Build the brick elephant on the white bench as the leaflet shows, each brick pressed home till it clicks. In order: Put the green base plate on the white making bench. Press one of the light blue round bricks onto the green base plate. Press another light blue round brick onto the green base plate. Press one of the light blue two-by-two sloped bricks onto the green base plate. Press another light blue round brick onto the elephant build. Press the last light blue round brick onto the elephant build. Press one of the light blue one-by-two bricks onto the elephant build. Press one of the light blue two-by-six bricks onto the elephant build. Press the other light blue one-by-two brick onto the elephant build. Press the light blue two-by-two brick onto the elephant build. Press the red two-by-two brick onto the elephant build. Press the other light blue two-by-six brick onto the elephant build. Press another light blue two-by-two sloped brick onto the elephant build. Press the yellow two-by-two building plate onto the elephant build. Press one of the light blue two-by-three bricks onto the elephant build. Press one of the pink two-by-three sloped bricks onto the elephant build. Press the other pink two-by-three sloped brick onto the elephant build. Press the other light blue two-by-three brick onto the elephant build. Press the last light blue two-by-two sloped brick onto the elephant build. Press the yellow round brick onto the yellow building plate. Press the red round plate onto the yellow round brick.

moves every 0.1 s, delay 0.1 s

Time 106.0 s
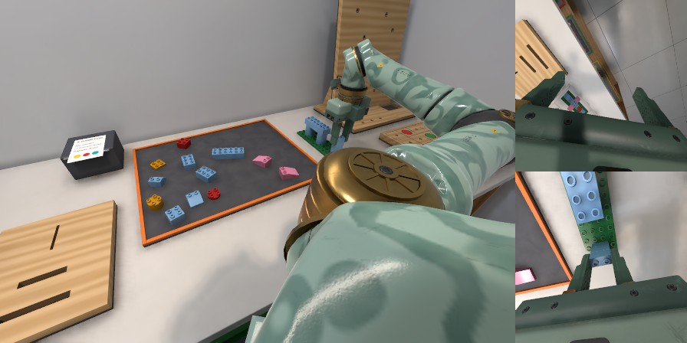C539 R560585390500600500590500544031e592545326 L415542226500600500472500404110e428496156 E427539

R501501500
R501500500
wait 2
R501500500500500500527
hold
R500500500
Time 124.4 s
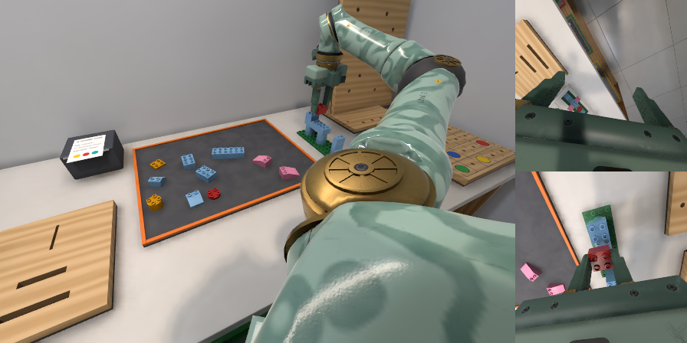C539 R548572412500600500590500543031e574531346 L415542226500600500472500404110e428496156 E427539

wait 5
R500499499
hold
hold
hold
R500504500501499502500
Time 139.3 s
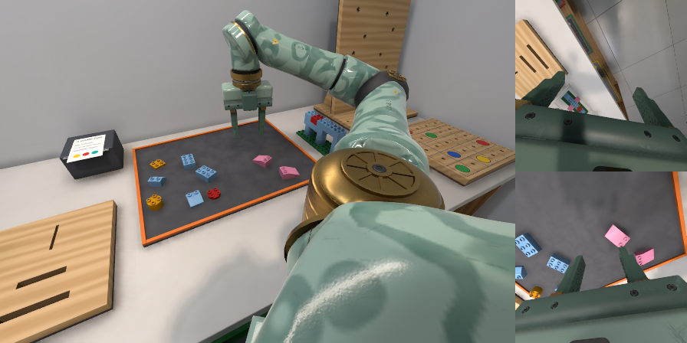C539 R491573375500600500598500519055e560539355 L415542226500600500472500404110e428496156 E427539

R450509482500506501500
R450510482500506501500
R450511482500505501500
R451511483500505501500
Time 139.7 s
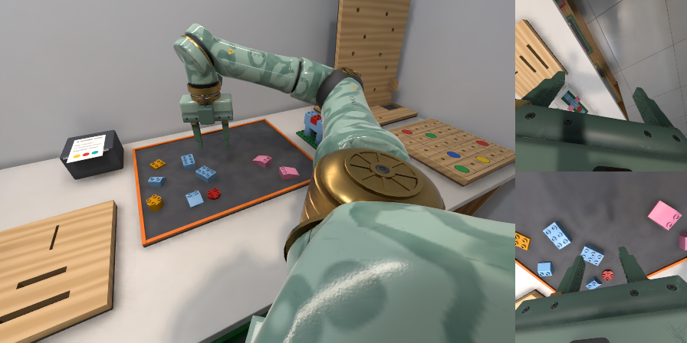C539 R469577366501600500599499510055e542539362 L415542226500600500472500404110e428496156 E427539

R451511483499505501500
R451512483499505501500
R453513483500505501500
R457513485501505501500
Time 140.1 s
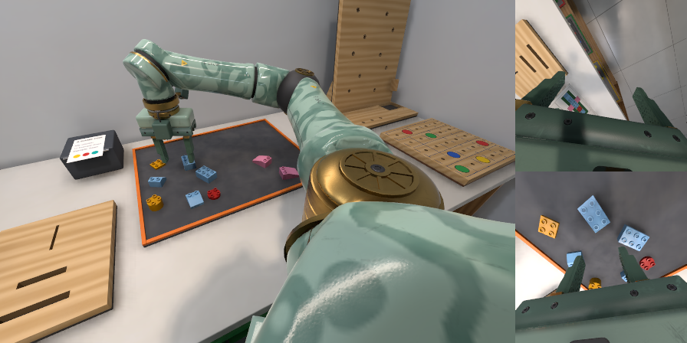C539 R448582358501600499600499502055e522540363 L415542226500600500472500404110e428496156 E427539

R467513489500504501500
R480512493500503501500
R491508497
hold
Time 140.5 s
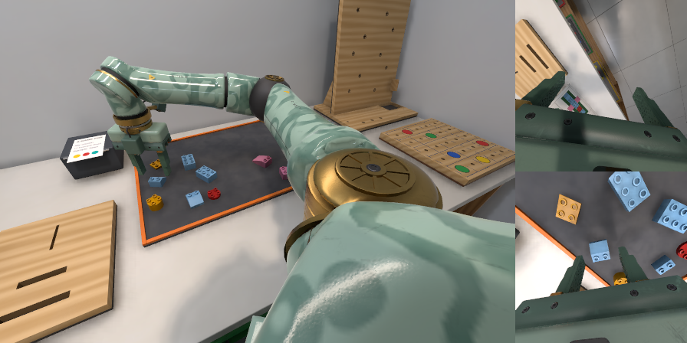C539 R436588354501600500600499496055e507542361 L415542226500600500472500404110e428496156 E427539

hold
hold
hold
R501505500
R501511500500501500500
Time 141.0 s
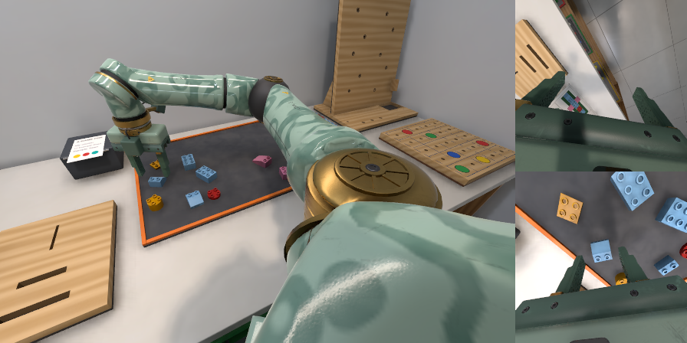C539 R435589354500600500600500497055e507543361 L415542226500600500472500404110e428496156 E427539

R501513500
R500511500
R501507500
R501503500
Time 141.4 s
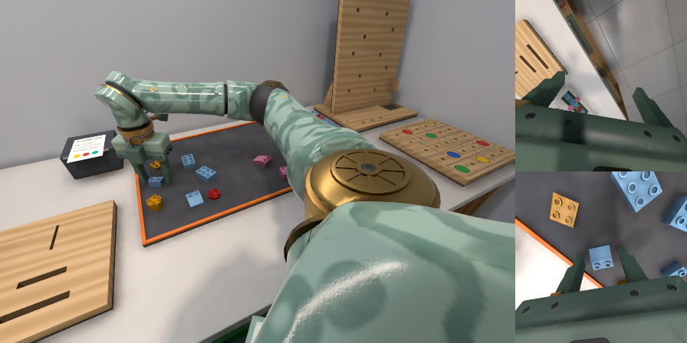C539 R435594354500600500600500496055e507545361 L415542226500600500472500404110e428496156 E427539

hold
hold
R500499499500500500460
R500499499500500500460
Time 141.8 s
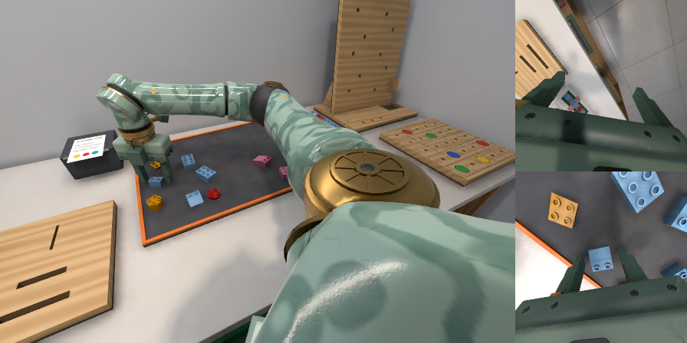C539 R435595354500600500600500496055e508545361 L415542226500600500472500404110e428496156 E427539

R500499500500500500460
R501499500500500500490
R501499500500500500490
R500500500500500500490
hold
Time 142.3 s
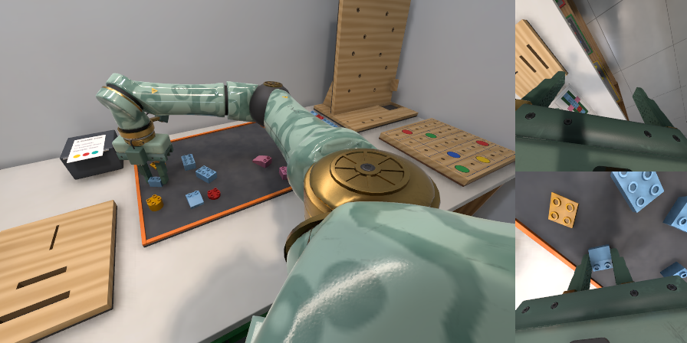C539 R435594354500600500600500496031e507545361 L415542226500600500472500404110e428496156 E427539

R501499499
hold
hold
hold
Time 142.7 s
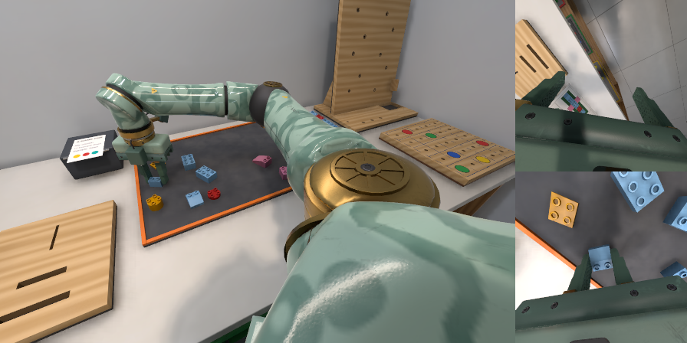C539 R435594354500600500600500496031e507545361 L415542226500600500472500404110e428496156 E427539

R501488500
R503475502500499500500
R513469507500497500500
R525469514500495500500
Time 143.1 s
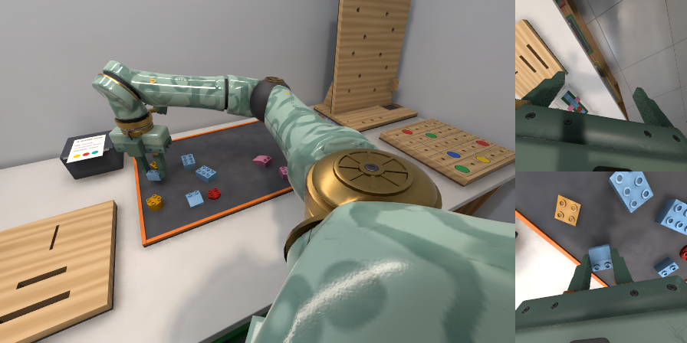C539 R436588355500600500600500497031e508543361 L415542226500600500472500404110e428496156 E427539

R537476521500494500500
R544484525500494499500
R546488526500495499500
R546489526500495499500
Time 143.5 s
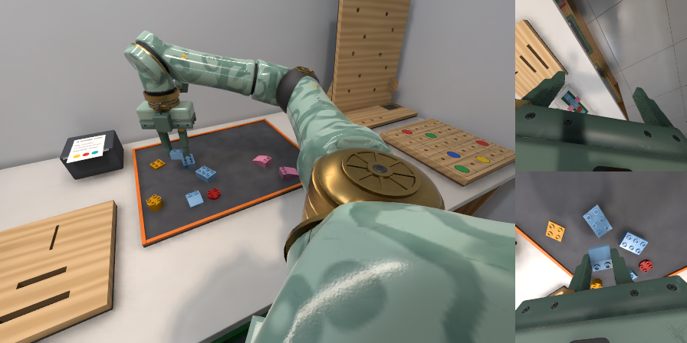C539 R452578364500600500600500506031e521539363 L415542226500600500472500404110e428496156 E427539

R546489527500494499500
R546489527500494499500
R546490526500495500500
R547490527500495500500
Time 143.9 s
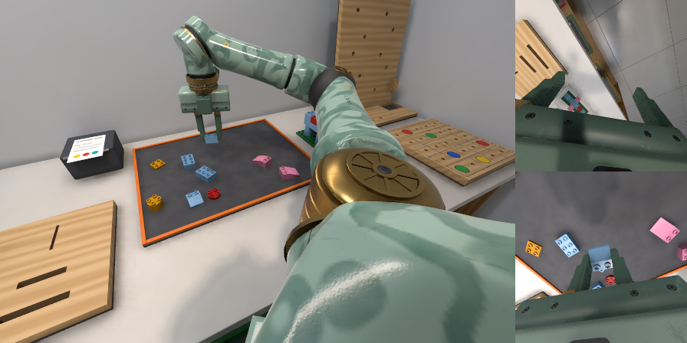C539 R472574376500600500599500514031e539539362 L415542226500600500472500404110e428496156 E427539

R547491527500495499500
R547492527501494499500
R547493526501494499500
R547493527500495499500e523491490
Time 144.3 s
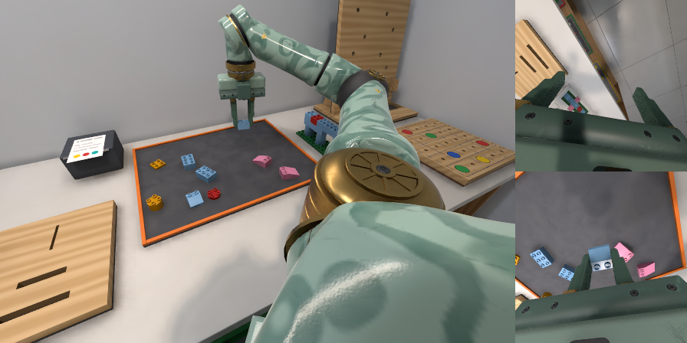C539 R492570388499600500597501523031e553539359 L415542226500600500472500404110e428496156 E427539

R548494527500495499500e524486488
R546494526501494499500e521484488
R546494527501494499500
R547496527500495499500
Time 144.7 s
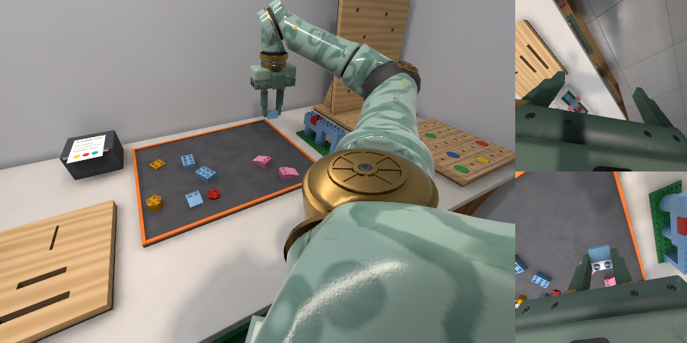C539 R512568400500600499595500531031e563534354 L414542226500600500472500404110e428497156 E427539

R547499527500495500500
R547501527501494500500
R545504525501494499500
R541506523500495499500e498500500
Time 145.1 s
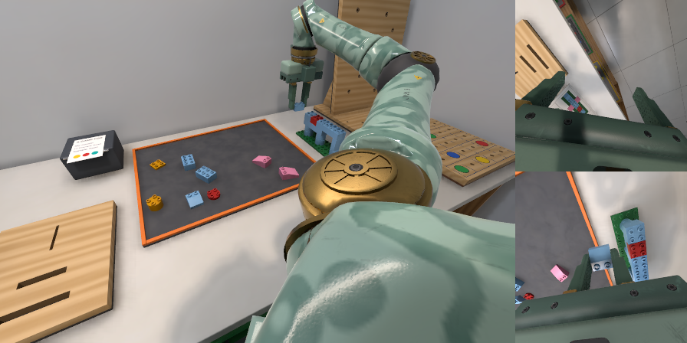C539 R532568412499600499592501539031e567530351 L414542226500600500472500404110e428497156 E427539

R531508518500496499500
R519510511501497500500
R509506505
hold
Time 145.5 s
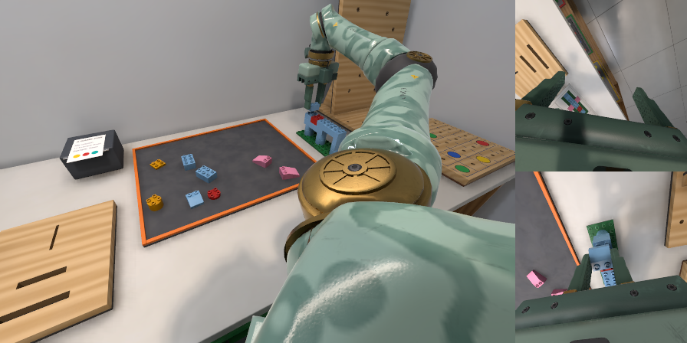C539 R544571419500600500590501544031e566530351 L415542226500600500472500404110e428496156 E427539

R500500500
hold
hold
hold
R500503500
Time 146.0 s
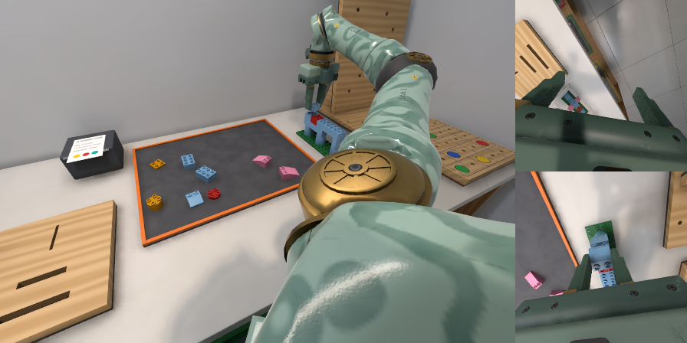C539 R544572419500600500590500544031e566530351 L415542226500600500472500404110e428496156 E427539

R501506500501500501500
R501506500501500502500
R501504500
R500502500
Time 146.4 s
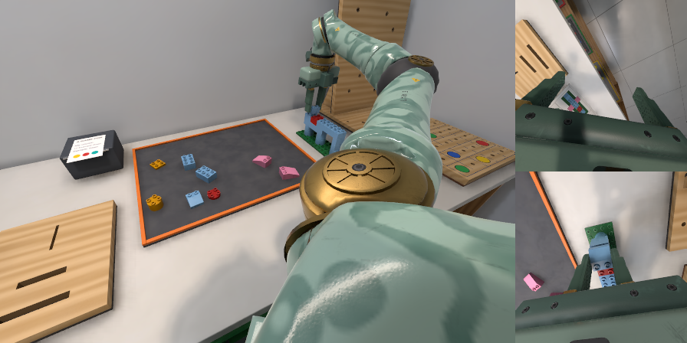C539 R544574419498600501590501544031e567532351 L415542226500600500472500404110e428496156 E427539

R500502499
hold
R501500498
R502500500
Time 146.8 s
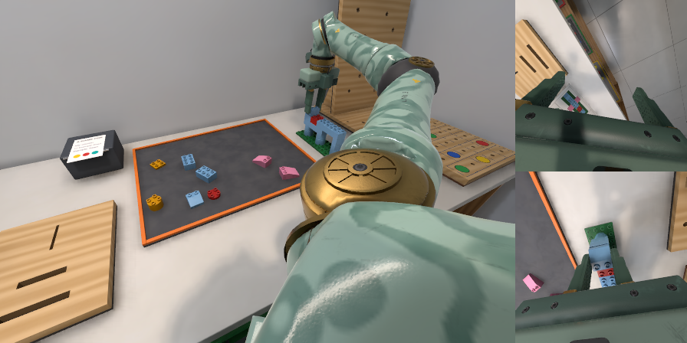C539 R544575419498600501590501544031e568532351 L415542226500600500472500404110e428496156 E427539

hold
R500501502
R499501502
R498501500
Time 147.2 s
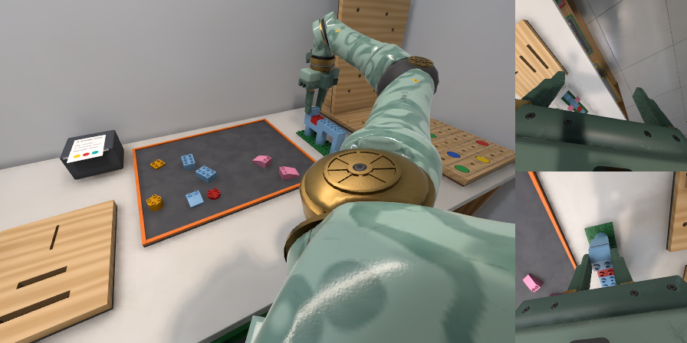C539 R544575420498600501590502544031e567532351 L415542226500600500472500404110e428496156 E427539

R499501498
R500502498
R501504499
R501507500
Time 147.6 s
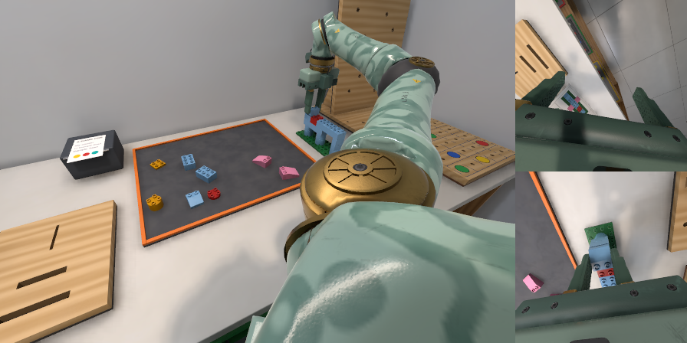C539 R544575419498600501590501544031e568532351 L415542226500600500472500404110e428496156 E427539

R501509500
R501508500
R501507500
R500504500
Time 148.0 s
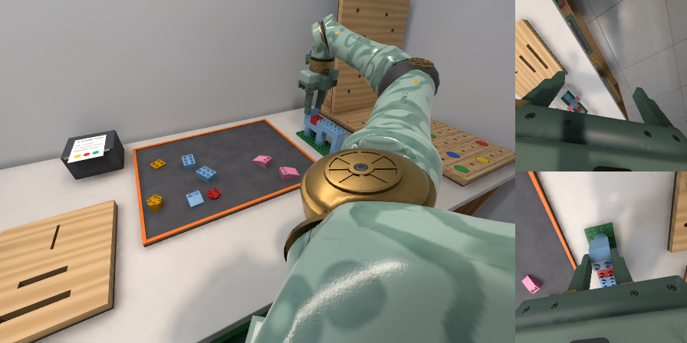C539 R544576420498600502590501544031e568533351 L415542226500600500472500404110e428496156 E427539

R500502500
R501501500
hold
hold
R501501500500500500527
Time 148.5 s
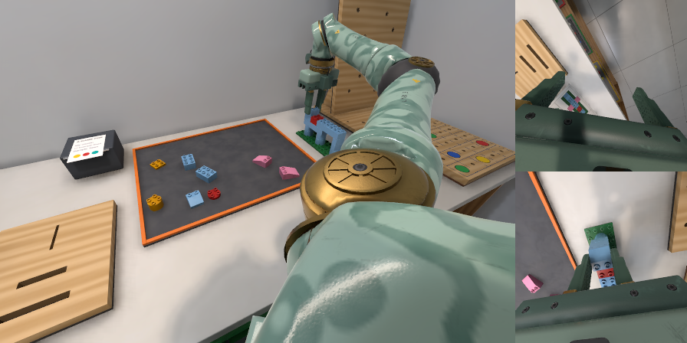C539 R544575419498600501590501544031e568532351 L415542226500600500472500404110e428496156 E427539

hold
hold
R500500500
R500493500
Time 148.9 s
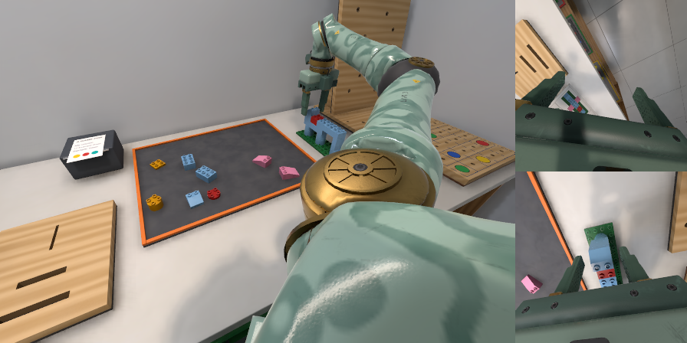C539 R544576419498600501590501544058e568532351 L415542226500600500472500404110e428496156 E427539

R500481500
R492473496500499500500e495492502
R479472491500497500500
R466479487500495500500
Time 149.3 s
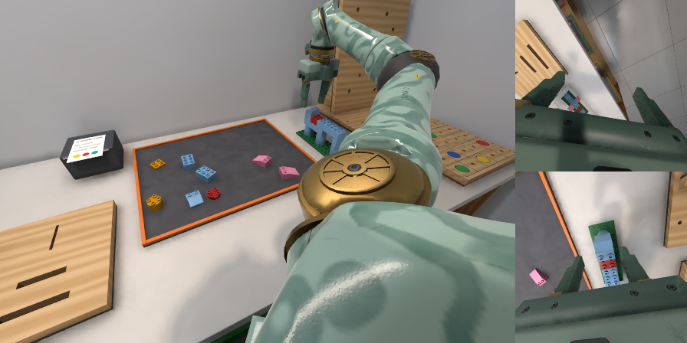C539 R542567418498600501589501545058e567530351 L415542226500600500472500404110e428496156 E427539

R456489483499494500500
R451497481499494500500
R450501480500495500500
R450503480500495500500e486510509
